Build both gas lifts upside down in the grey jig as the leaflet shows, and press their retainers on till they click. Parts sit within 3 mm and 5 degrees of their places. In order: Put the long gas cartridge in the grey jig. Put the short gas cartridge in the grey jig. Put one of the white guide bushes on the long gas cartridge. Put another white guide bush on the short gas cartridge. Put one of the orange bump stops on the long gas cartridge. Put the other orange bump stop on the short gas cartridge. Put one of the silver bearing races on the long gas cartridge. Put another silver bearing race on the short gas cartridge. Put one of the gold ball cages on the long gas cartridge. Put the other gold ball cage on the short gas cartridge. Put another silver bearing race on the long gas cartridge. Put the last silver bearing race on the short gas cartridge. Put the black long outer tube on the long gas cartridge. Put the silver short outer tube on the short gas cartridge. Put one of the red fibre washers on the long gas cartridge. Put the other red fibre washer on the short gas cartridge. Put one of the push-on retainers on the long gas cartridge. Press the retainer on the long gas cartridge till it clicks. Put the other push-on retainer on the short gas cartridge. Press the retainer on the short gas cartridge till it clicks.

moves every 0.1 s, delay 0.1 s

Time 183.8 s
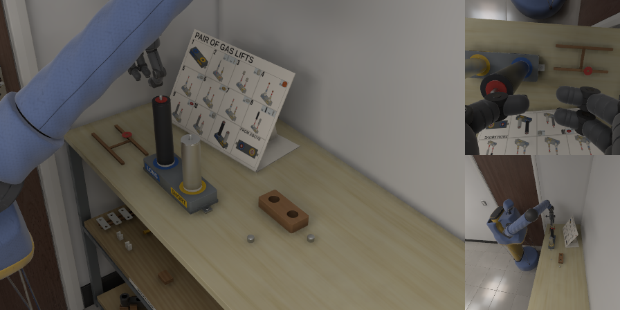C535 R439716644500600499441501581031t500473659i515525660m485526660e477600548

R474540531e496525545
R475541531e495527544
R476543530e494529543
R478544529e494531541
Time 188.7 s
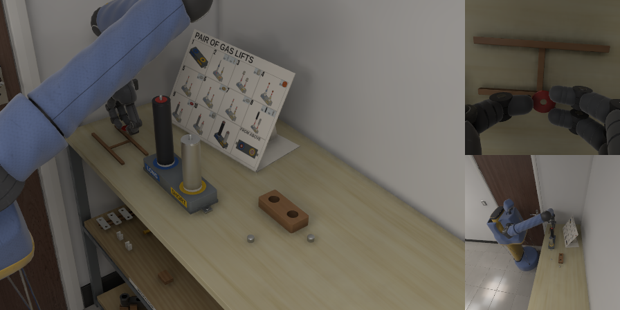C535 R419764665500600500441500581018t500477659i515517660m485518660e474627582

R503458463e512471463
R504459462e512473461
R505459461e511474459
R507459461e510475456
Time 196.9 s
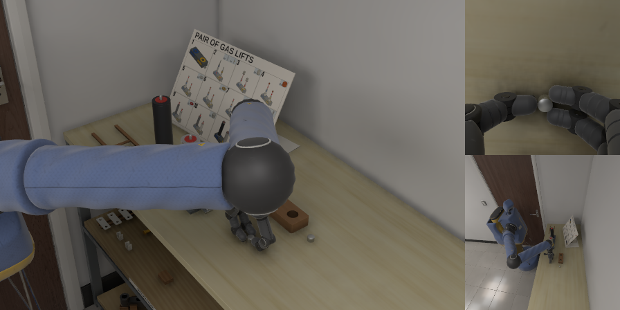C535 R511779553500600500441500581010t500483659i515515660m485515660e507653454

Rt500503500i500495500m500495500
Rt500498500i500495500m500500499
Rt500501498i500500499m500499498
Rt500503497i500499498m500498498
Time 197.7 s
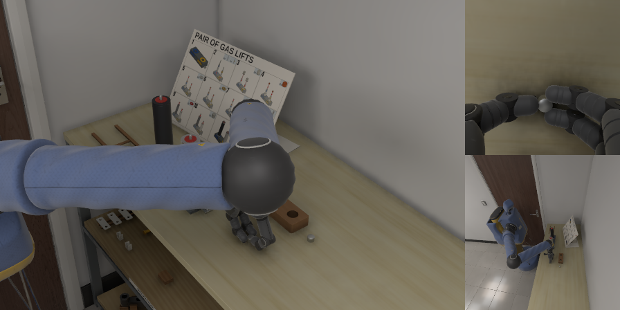C535 R511779553500600500441500581006t500484658i515513660m485514660e507653454

hold
hold
R499491501
R498483501
R496474503
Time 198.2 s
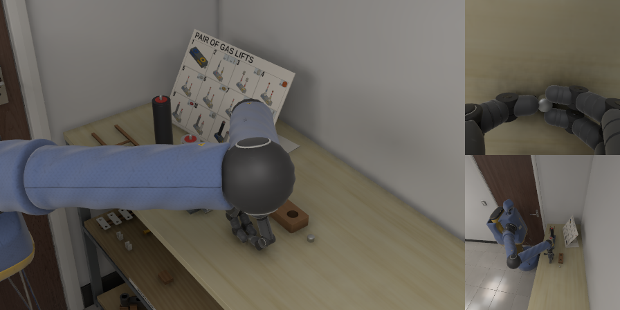C535 R511777553500600500441500581006t500484658i515513660m485513660e506652453

R493467505e496486498
R489458510e495479503
R485452515e495476507
R481451521e497477513
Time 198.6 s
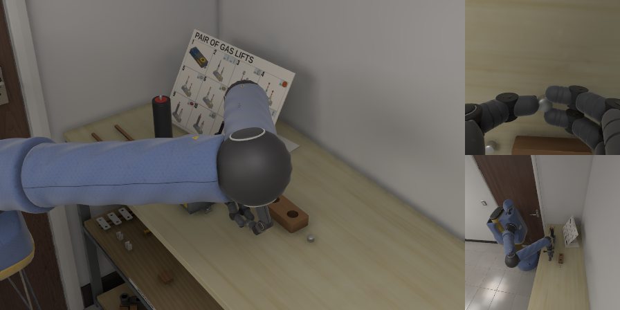C535 R508763556500600500441500581006t500484658i515513660m485513660e504644454

R478453526i500497499m500497499e497473520
R475457530t500503499
R473460532i500497498
R472463533t500504499m500496498e496473531
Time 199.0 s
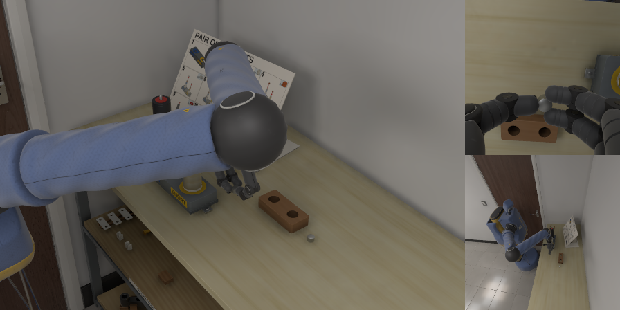C535 R499744567501600500441500581006t500484658i515512660m485513660e503632464

R471465535e489460534
R470466536i500497499e487460535
R469467537t500503499e490469535
R469469537e493478535
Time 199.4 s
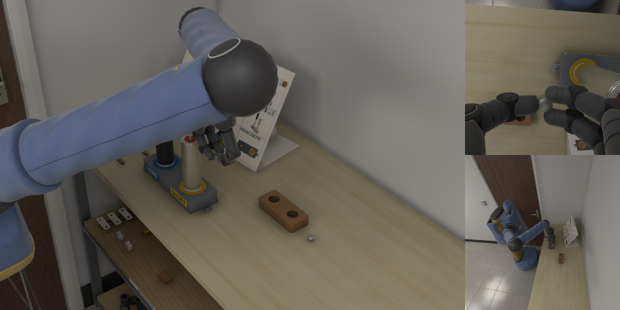C535 R487730582501600500441501581005t500485659i515512660m485512660e498616480

R469471538e492480535
R468472538e490480536
R467473538500500501500t500504498e489481536
R467472539e489483537
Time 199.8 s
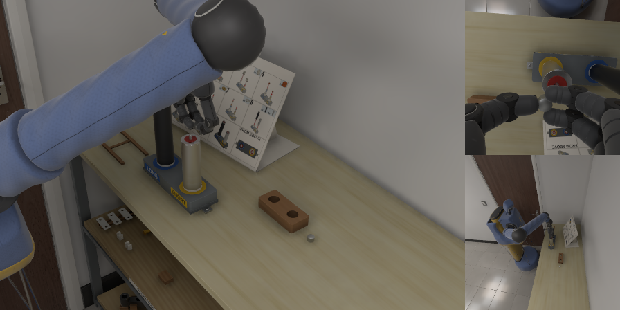C535 R474718598501600500441501581005t500485659i515512660m485512660e493606496

R467474539e488484537
R467475540e486485538
R466477539e479478537
R469483536e475475533
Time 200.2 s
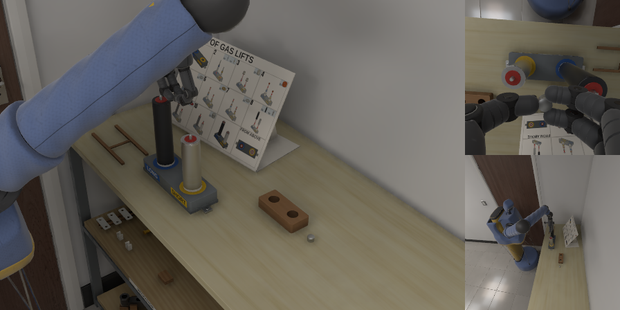C535 R461708614500600500441500581005t500485659i515512660m485512660e486597513

R474490530e481483528
R483501519e494498520
R492509510e503506511
R497508503
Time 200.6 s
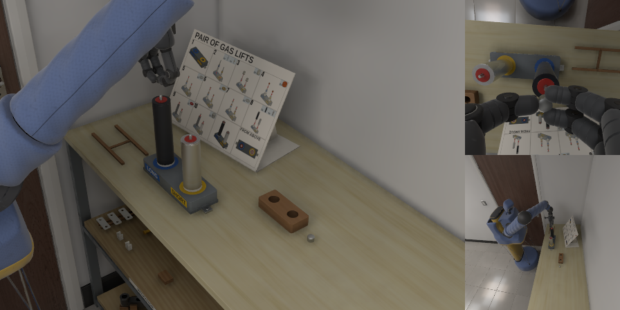C535 R452705625500600499441501581005t500485659i515512660m485512660e480593523

R498502501
hold
hold
R499503499
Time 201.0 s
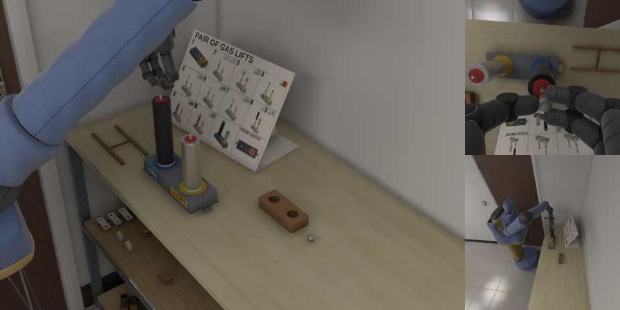C535 R452707626500600500441500581005t500485659i515512660m485512660e481594523

R500507498501500499500
R500511498
R499512499
R498512499
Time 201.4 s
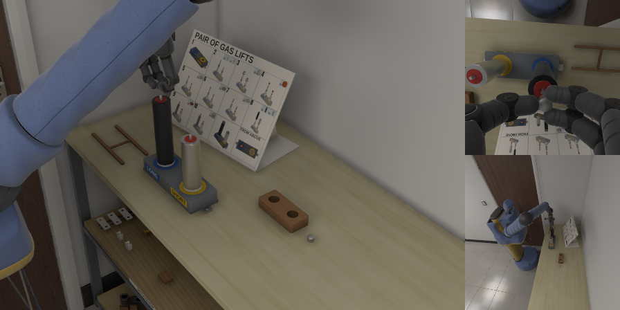C535 R452711625501600501441500581005t500485659i515512660m485512660e483596523

R499510500
R499508500
R498506500
R498505500
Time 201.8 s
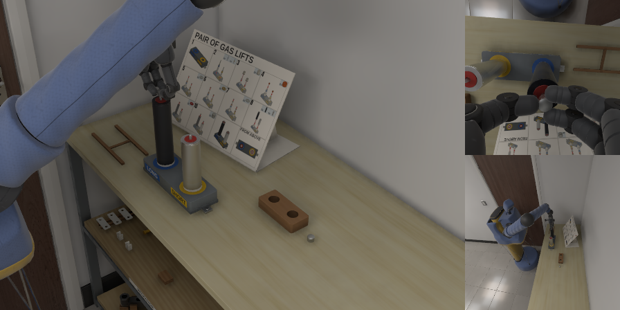C535 R452715625501600501441500581005t500485659i515512660m485512660e484598524

R498505500t500503499i500498499m500498499
R499503500t500501500i500499500m500499500
Rt500499500i500501500m500501500
Rt500498500i500502500m500502500
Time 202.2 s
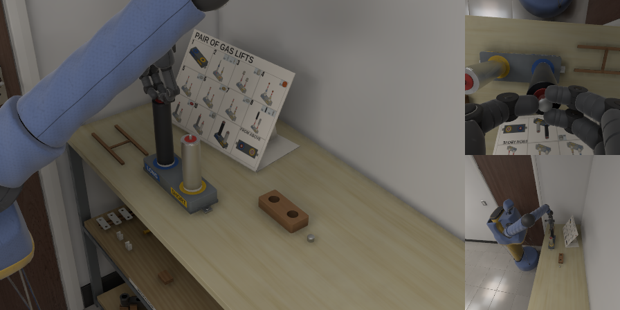C535 R452717625501600501441500581006t500484659i515512660m485513660e485599525

Rt500496500i500504500m500503500
Rt500496500i500505500m500504500
Rt500495500i500508500m500507500
Ri500505500
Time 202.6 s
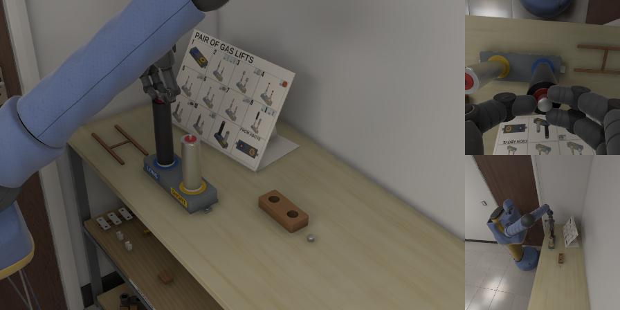C535 R452717625501600501441500581014t500480659i515517660m485516660e485599525

hold
Rm500501500
hold
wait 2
R498490501e497495497
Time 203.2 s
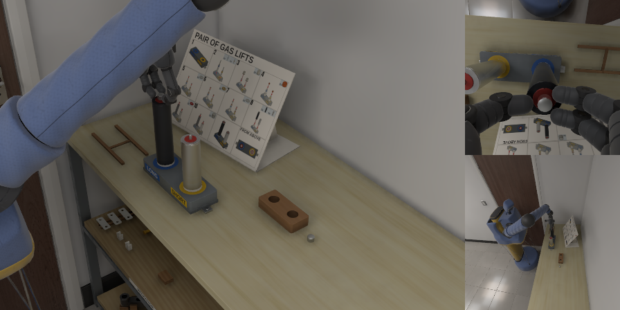C535 R452717625501600501441500581021t500477659i515521660m485521660e485599525

R497483502e494492496
R493485507e494494503
R490494511e496499512
R490500513499500501500e497501515
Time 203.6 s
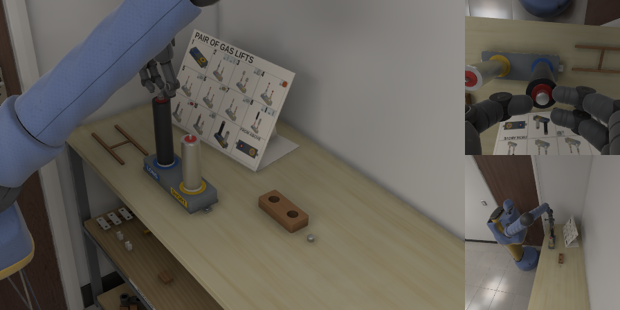C535 R450712627501600501441500581021t500477659i515521660m485521660e482596526

R492503510
R495505505
R497505501
R498506500
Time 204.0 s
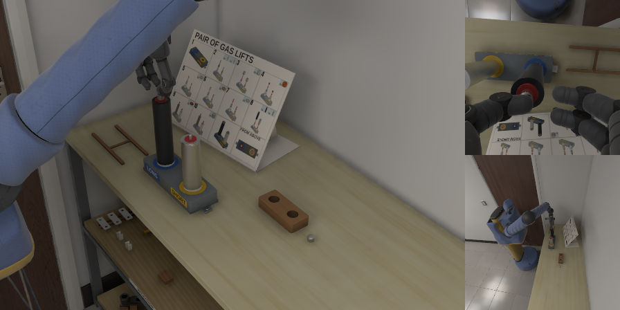C535 R448714630500600500441500581021t500478658i515521660m485521660e481597530

R498509500
R498511501
R498512501t500498504
Rt500496506
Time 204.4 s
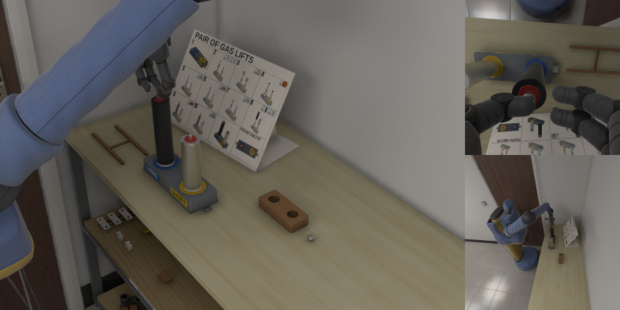C535 R448715630500600500441500581018t500481654i515521660m485521660e482597531

hold
R499509500t500493509
Rt500492510
Rt500492508
R499505500t500495505i500498499m500498499
R499501500t500498504i500497499m500497499
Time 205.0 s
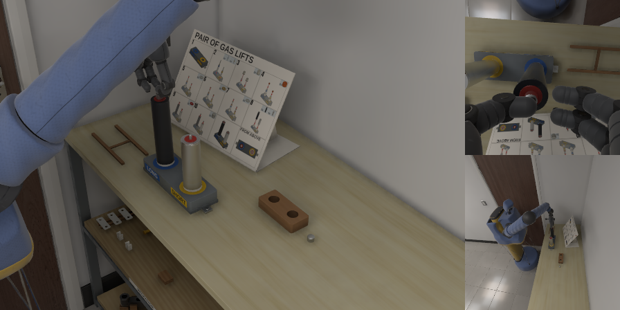C535 R448715630501600499441501581017t500481653i515521660m485521660e481597532

R499497499t500500503i500496498m500496498
R499493499t500497504i500501500m500501500
R500491497t500496504i500502501m500502501
R502491494
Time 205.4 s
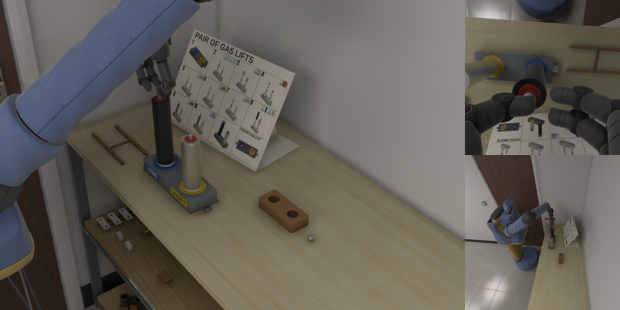C535 R449714630500600500441500581017t500479657i515519659m485519659e482597529

R505495489t500499501e503498487
R508498487e503499486
R506502491
R502505495
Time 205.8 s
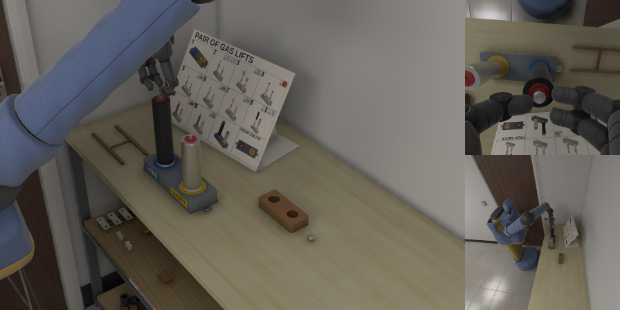C535 R452712626500600500441500581020t500477659i515520660m485520660e483596524

R500507499
R499509500
R498510500
R498509500
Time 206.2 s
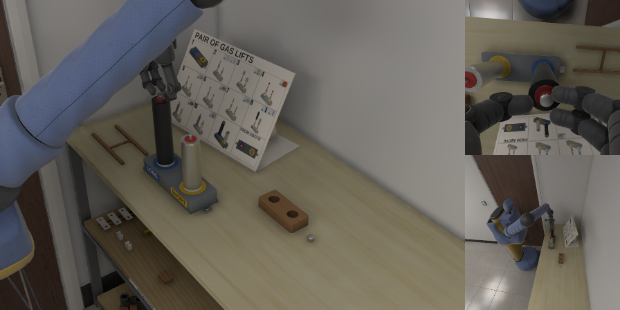C535 R452716625500600500441500581020t500477659i515520660m485520660e484598525

hold
hold
R498499500t500505500i500496500m500496500
Rt500506500i500495500m500495500
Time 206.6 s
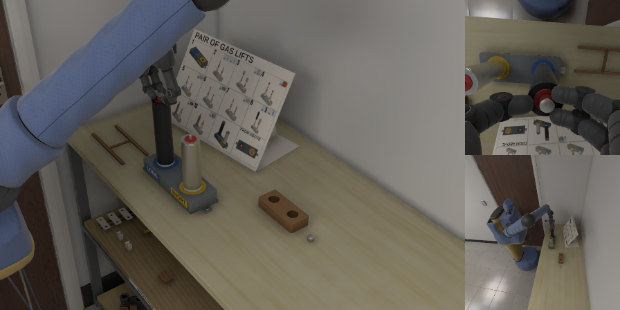C535 R452718625500600500441500581020t500478659i515520660m485520660e485599525

Ri500495500m500495500
Rt500504500i500495500m500495500
Rt500499499i500495500m500501500
Rt500500499i500500499m500499500
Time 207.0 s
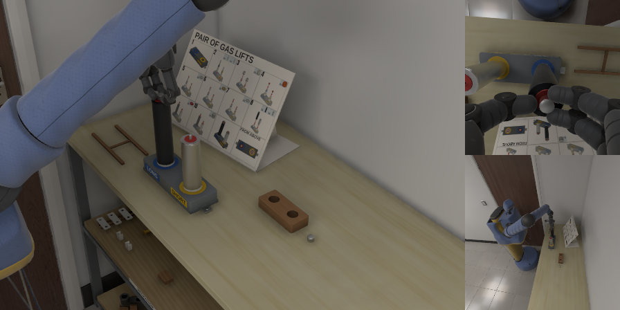C535 R452718625500600500441500581010t500482660i515515660m485516660e485599525

Rt500502498i500499499m500498499
Rt500504498m500497499
R499499500
R499498500t500504498i500498499m500497499
R499497500i500497499
R499496500
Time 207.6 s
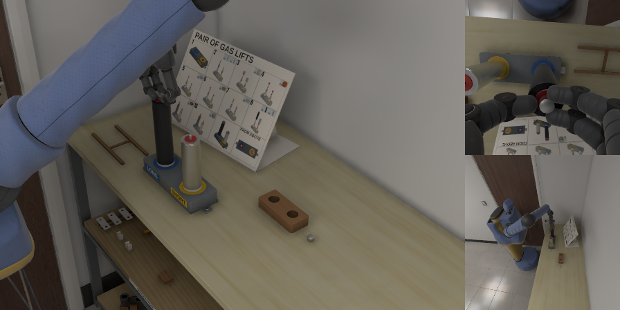C535 R452718625500600500441500581010t500482659i515514660m485515660e485599525

R499495501t500504498m500496499
Ri500497498m500497498
R499498500m500498499
Rt500502499
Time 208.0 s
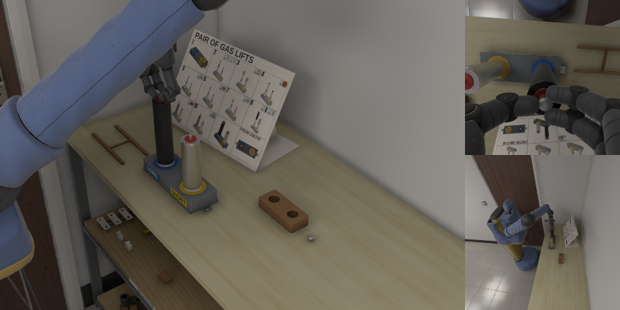C535 R452717625500600500441500581006t500485658i515513660m485513659e485599525

Rt500503499m500498499
Rt500501499i500498499m500499499
Rt500502499i500497499m500498499
Ri500498499
Rt500501500i500499500m500499500
Rt500499500i500501500m500501500
Rt500498500i500502500m500502500
Rt500496500i500504500m500504500
Rt500495500i500504500m500505500
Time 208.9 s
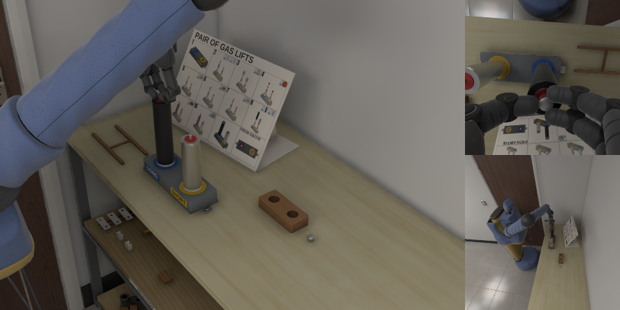C535 R452717625500600500441500581009t500483658i515515660m485515660e485599525

Rt500495501i500507500m500507500
Ri500506499m500505500
Rt500498500
Ri500501500
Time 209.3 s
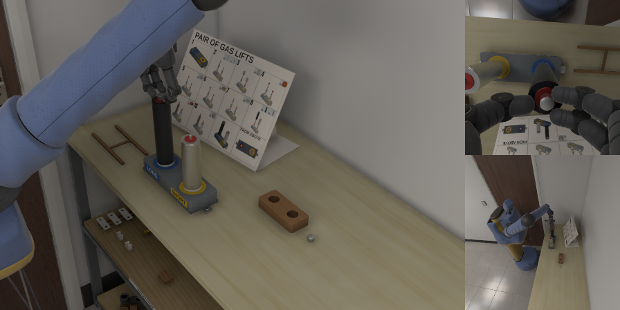C535 R452717625500600500441500581021t500478659i515522660m485521660e485599525

R498497500i500499501m500499500
R499491500m500499500
R500485499
R503481496500498500500t500500501
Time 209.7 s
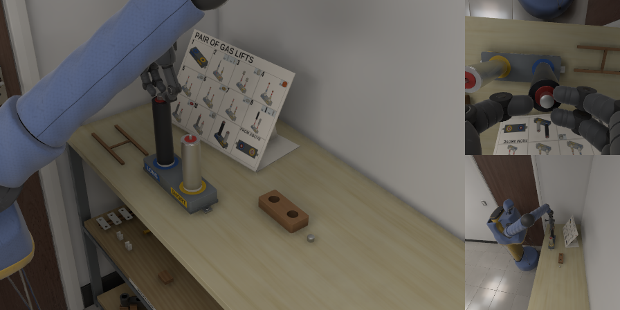C535 R453714625500600500441500581021t500478658i515521660m485521660e484598524

R507482492500496500500e496492486
R516489486500494500500e500495480
R525498479500492500500e506502474
R534508473500489500500e511509470
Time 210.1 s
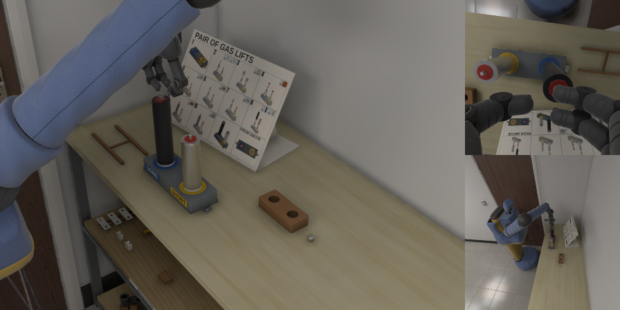C535 R459710619500600500435499576021t500478659i515521660m485521660e484596515

R540514470500487499500e513512468
R541518470500485499500e513513469
R540520470500484499500e513514470
R539521470500483499500e512515471
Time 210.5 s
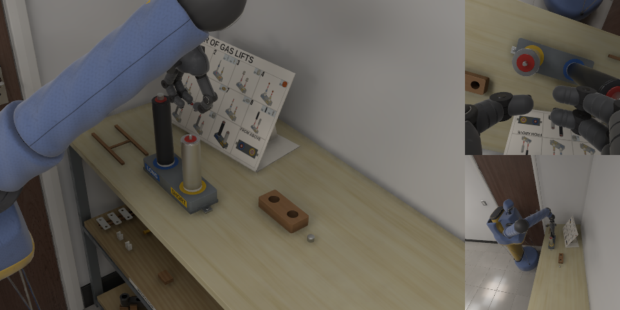C535 R477717606499600500420499560021t500478659i515521660m485521660e489601501

R539521471500482499500e512516472
R539522471500482499500e511517474
R539523471500482499500e511519475
R538523472500481499500e517531473
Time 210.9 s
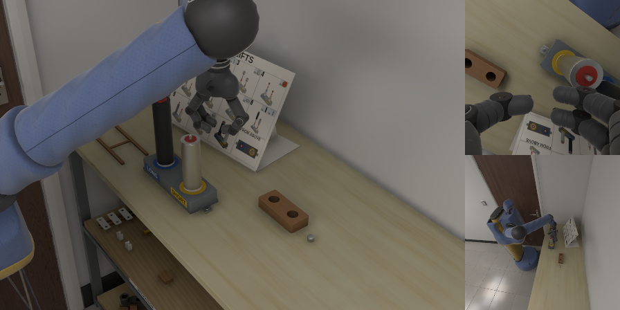C535 R494727594499600500407499537021t500478659i515521660m485521660e494607490

R538523472500481499500e518533473
R538524471500481499500e513526476
R537523472500481499500e507518479
R536524472500481499500e510527477
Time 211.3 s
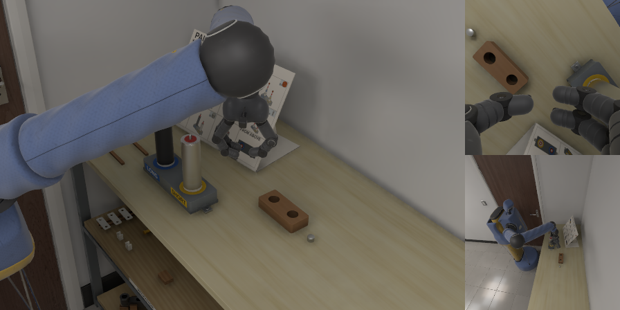C535 R510738582499600500401499510021t500478659i515521660m485521660e499618479

R538525472500481498500e513534475
R539525471500482498500
R538525471500483499500
R537525472500483499500e509532481
